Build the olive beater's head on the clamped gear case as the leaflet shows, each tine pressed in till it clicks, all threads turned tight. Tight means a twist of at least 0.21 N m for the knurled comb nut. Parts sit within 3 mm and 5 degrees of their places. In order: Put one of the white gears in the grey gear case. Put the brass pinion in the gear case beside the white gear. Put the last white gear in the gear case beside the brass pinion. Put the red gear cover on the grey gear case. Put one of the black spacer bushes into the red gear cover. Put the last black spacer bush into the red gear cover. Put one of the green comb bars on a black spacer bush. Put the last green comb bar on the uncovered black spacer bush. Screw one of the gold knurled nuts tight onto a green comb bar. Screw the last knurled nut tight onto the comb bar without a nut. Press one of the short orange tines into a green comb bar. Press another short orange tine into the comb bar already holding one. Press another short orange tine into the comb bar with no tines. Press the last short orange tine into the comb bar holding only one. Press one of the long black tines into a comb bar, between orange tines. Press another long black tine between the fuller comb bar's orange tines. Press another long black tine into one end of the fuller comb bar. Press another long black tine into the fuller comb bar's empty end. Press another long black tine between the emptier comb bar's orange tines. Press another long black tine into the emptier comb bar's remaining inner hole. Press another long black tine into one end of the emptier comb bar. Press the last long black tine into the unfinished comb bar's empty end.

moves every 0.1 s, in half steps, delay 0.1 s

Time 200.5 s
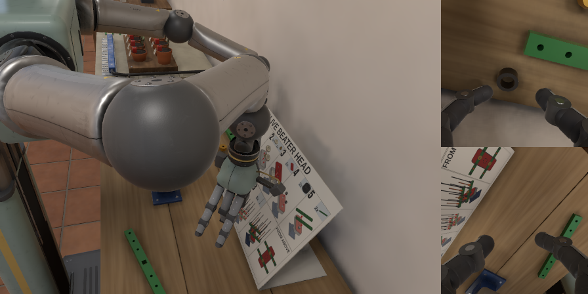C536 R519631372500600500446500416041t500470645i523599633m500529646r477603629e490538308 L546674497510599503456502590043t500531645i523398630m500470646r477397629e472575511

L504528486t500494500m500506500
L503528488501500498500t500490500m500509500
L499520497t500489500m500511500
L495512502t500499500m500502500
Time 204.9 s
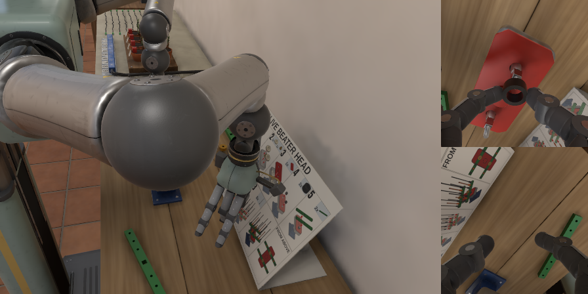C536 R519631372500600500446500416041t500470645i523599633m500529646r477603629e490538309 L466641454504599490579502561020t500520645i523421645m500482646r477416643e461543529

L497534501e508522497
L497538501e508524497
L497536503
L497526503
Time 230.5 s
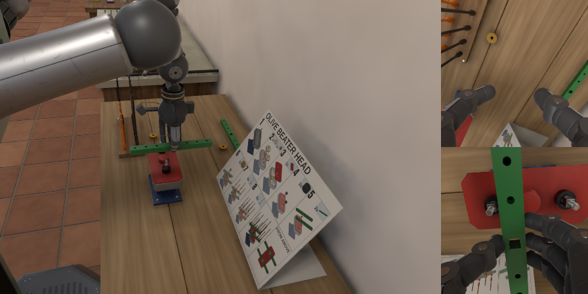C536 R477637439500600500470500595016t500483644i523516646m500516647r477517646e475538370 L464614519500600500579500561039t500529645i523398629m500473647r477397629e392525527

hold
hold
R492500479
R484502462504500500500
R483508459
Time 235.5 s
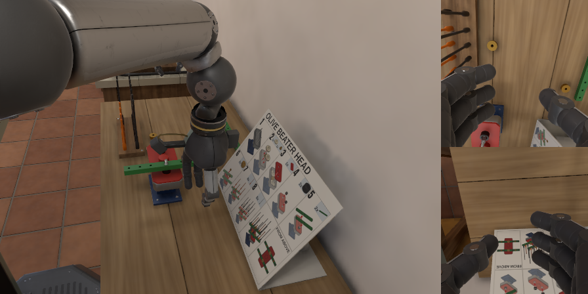C536 R503609360500600501470499595034t500474645i523525647m500526647r477525647e461520300 L464613519500600500596500529044t500534645i523472647m500472647r477472647e392524526

R531500418e486512469 Lt500498500i500501500m500501500r500501500
R526510435498500499500 Lt500494499i500503499m500503499r500503499
R515520458 Lt500498500i500499500m500499500r500499500
R507526481 Li500499500m500499500r500499500
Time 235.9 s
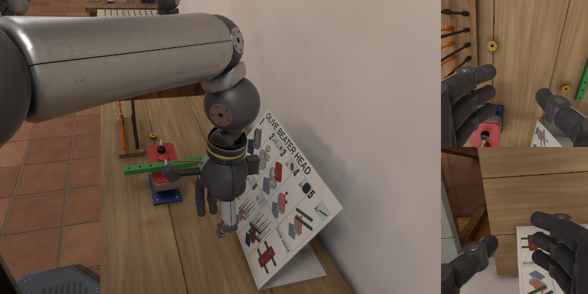C536 R509610346500600501470499595034t500474645i523525647m500526647r477525647e458523294 L464613519500600500596500529039t500530645i523474646m500474646r477474646e392524526

R501518494
hold
hold
hold
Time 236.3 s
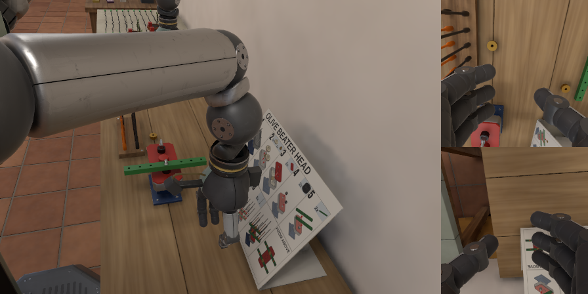C536 R509614345500600500470500595034t500474645i523525647m500526647r477525647e459525293 L464614519500600500596500529039t500530645i523472647m500472647r477472647e392524526

R498498499
hold
hold
R497498501
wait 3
B503502500
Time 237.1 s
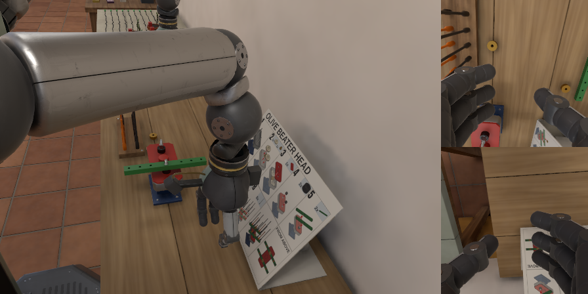C536 R509613345500600500470500595034t500474645i523525647m500526647r477525647e459525293 L464614519500600500596500529040t500530645i523472647m500472647r477472647e392524526

B513507500
B525513500
B536519500
B541522500
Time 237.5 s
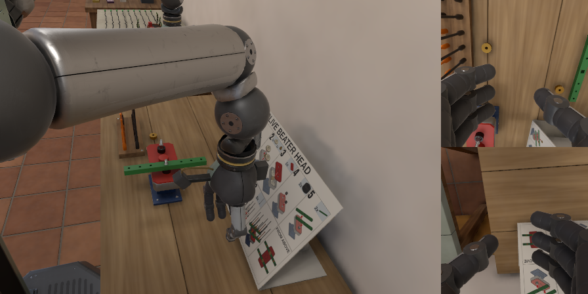C536 R514613350500600501470499595034t500474645i523525647m500526647r477525647e463525298 L469613524500600500596500529040t500530645i523472647m500472647r477472647e396524531

L502502505500500500500 B542522500
B535518500
B523512500
B510505500
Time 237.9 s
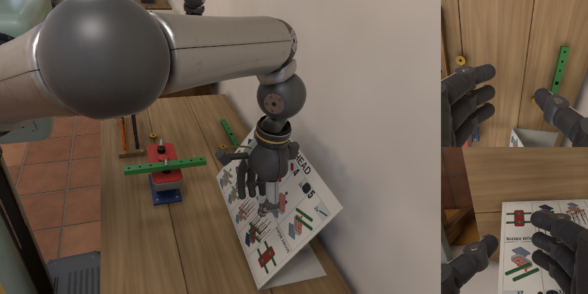C536 R529614365499600500470500595034t500474645i523525647m500526647r477525647e477525312 L484615539500600500596501529040t500530645i523472647m500472647r477472647e410524544

hold
L493494492
hold
hold
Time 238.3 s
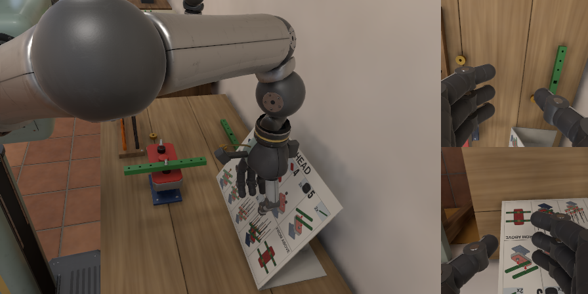C536 R528613364500600501470500595034t500474645i523525647m500526647r477525647e478525313 L483613538501600500596499529040t500530645i523472647m500472647r477472647e411524547

hold
hold
hold
hold
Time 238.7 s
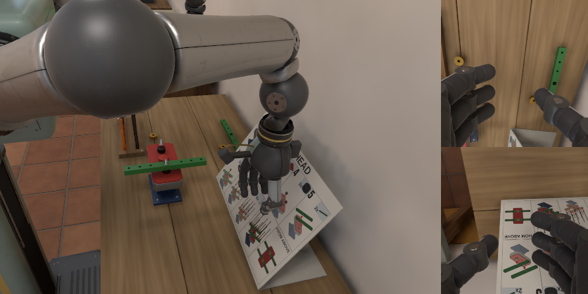C536 R530614365500600500470500595034t500474645i523525647m500526647r477525647e479525314 L485614539500600500596500529040t500530645i523472647m500472647r477472647e412524546

R496498498
L501500498
L511516494
L525534489
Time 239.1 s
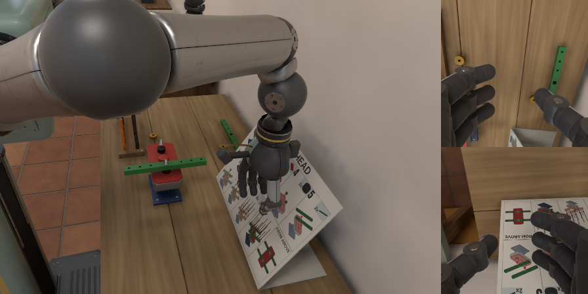C536 R529613365500600500470500595034t500474645i523525647m500526647r477525647e479525313 L485614539500600500596500529040t500530645i523472647m500472647r477472647e412524546

L541552483
L554566479
L560574475e574552479
L560578475
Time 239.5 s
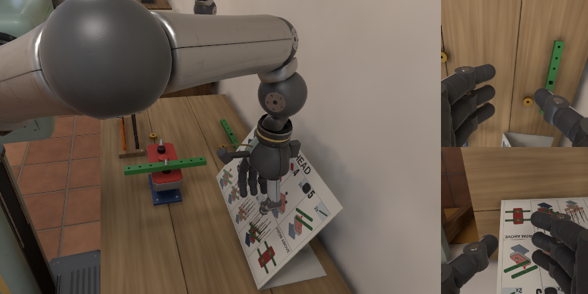C536 R529614365500600500470500595034t500474645i523525647m500526647r477525647e479525313 L495626535500600500596500529040t500530645i523472647m500472647r477472647e422529543

L560580475e571560469
L560576475e569566466
L558578474e568568458
L557580476
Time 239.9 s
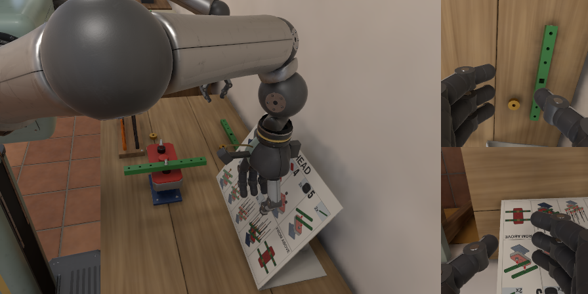C536 R529614365500600500470500595034t500474645i523525647m500526647r477525647e479525313 L509644529499600500596501529040t500530645i523472647m500472647r477472647e438542537

L559578477e564576443
L557578478e561580435
L546574482
L534566487
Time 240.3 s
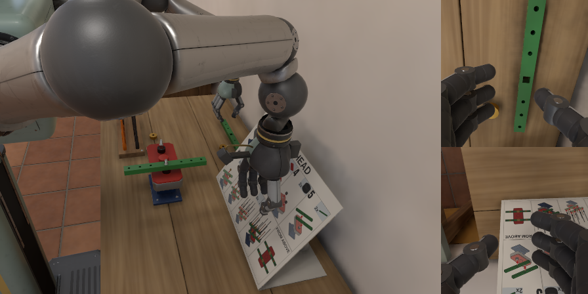C536 R529614365500600500470500595034t500474645i523525647m500526647r477525647e479525313 L522662524499600499596501529040t500530645i523472647m500472647r477472647e451557525

L519552491
L508538497
L500520500
L497506501501500498500
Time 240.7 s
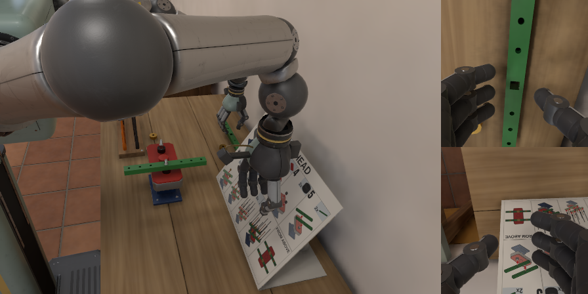C536 R529614365500600500470500595034t500474645i523525647m500526647r477525647e479525313 L526673522500600499596500529040t500530645i523472647m500472647r477472647e457568516

hold
hold
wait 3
L495498502
hold
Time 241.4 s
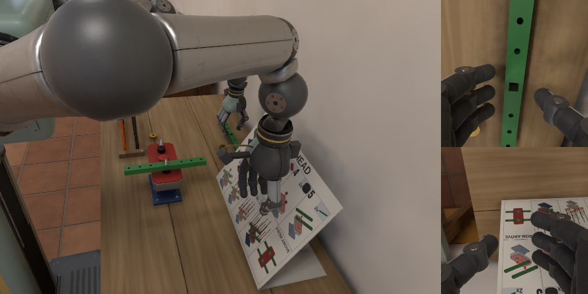C536 R529614365500600500470500595034t500474645i523525647m500526647r477525647e479525313 L526673522500600500596500529040t500530645i523472647m500472647r477472647e457569515

L495498502
hold
hold
L496514494t500497500i500503500m500503500r500503500
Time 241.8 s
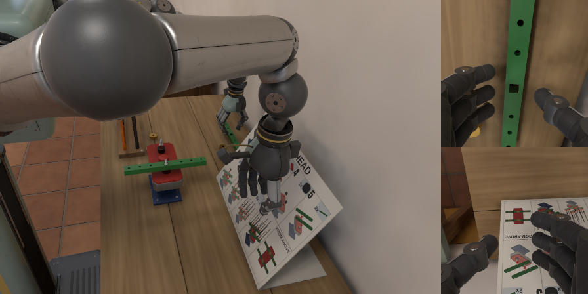C536 R529614365500600500470500595034t500474645i523525647m500526647r477525647e479525313 L526673523500600500596500529040t500530645i523472647m500472647r477472647e457568516

L498530490502502501500t500493500i500507500m500507500r500507500
L499530493t500490500i500510500m500510500r500510500
L497522497t500488500i500511500m500511500r500511500e506536477
L496512500t500496499i500502499m500502499r500502499e502526486
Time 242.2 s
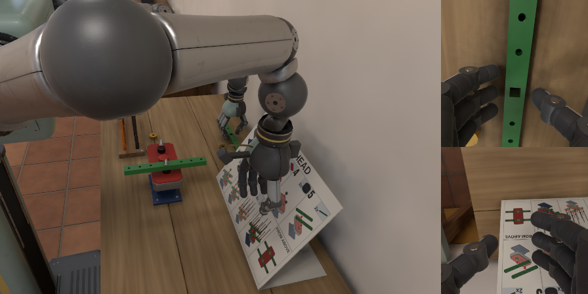C536 R529614365500600500470500595034t500474645i523525647m500526647r477525647e479525313 L526678521500600501596500528030t500525645i523478647m500478647r477478647e458572512

L494506499t500487496i500506498m500506498r500506498
Lt500497499i500502500m500502500r500502500
Lt500487495i500508498m500508498r500508498
Lt500478490i500514496m500514496r500514496
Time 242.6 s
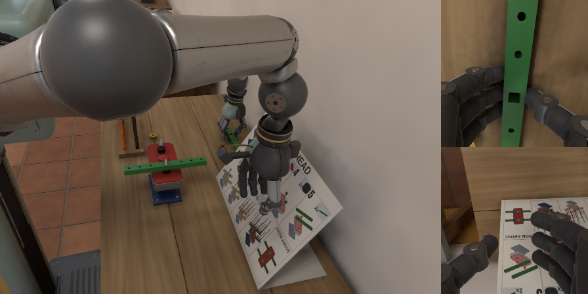C536 R529614365500600500470500595034t500474645i523525647m500526647r477525647e479525313 L526680521500600501596500528018t500518644i523482646m500482646r477482646e458575512

L496496500t500473486i500516494m500516494r500516494
L496480500
L492462494
L480444477
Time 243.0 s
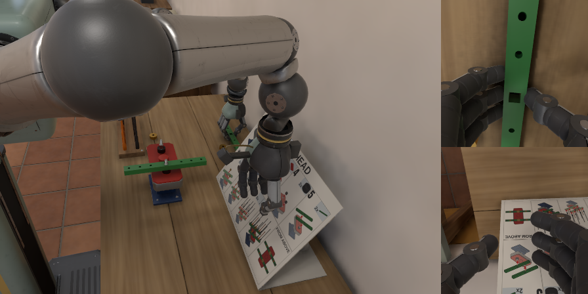C536 R529614365500600500470500595034t500474645i523525647m500526647r477525647e479525313 L526679521500600501596500528016t500518644i523484646m500484646r477484646e458574513

L463434461500498500500t500474487
L453430445498490499500
L447434434497480501500e474454541
L445438428499466502500e480460524
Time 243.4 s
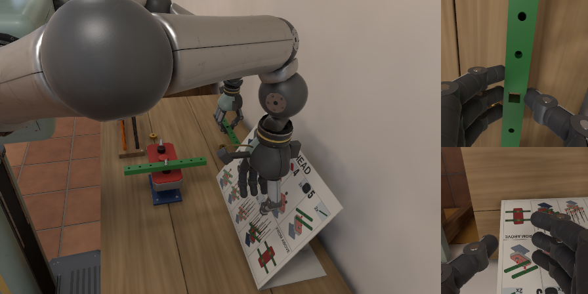C536 R529614365500600500470500595034t500474645i523525647m500526647r477525647e479525313 L520665513501600501595499531016t500517644i523484646m500484646r477484646e452563524

L446440427500452500500e482466520
L444438426500442500500e485460513
L446438427499436502500e494446499
L445438424499430502500e496442494
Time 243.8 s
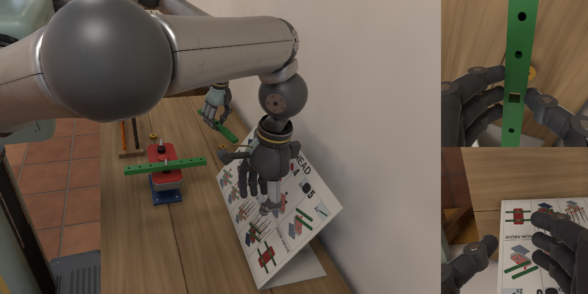C536 R529614365500600500470500595034t500474645i523525647m500526647r477525647e479525313 L508652498501600501580499560016t500517644i523484646m500484646r477484646e447553530

L444442426499428502500e499448488
L443446423499426502500e501450483
L442450420500426500500e503454479
L439456417500428500500e507460475
